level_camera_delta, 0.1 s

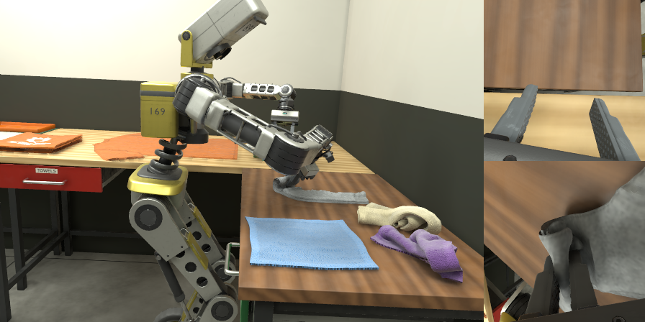R 172 348 1255, -33 79 51, 43 61 -67, 11. L 177 265 1564, -8 88 -46, -98 0 19, 55. Base. Camera 1184, 1 22 97, 100 -5 0

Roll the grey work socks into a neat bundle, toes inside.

R503505496515500509499 L500500500 B500500500
